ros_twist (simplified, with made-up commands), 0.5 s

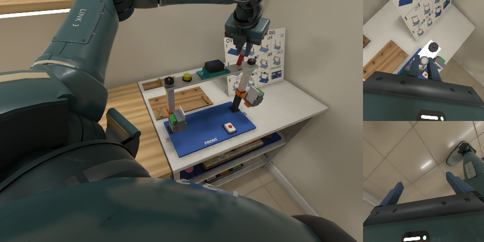R 137 -355 429, 1 -1 -100, -66 75 -1, 110. L 619 252 1100, 53 6 -85, 10 -100 -1, 20. Base. Head 43 49. Camera 85 52 1326, 48 45 -75, 68 -73 0

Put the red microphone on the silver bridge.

right_twist: {linear: {x: 0.000, y: 0.000, z: 0.000}, angular: {x: 0.00, y: 0.00, z: 0.00}}
right_gripper: {position: 0.110}
left_twist: {linear: {x: 0.000, y: -0.002, z: 0.024}, angular: {x: 0.00, y: 0.00, z: 0.00}}
left_gripper: {position: 0.000}
cmd_vel: {linear: {x: 0.000, y: 0.000}, angular: {z: 0.000}}
head: {pan: 0.00, tilt: 0.00}
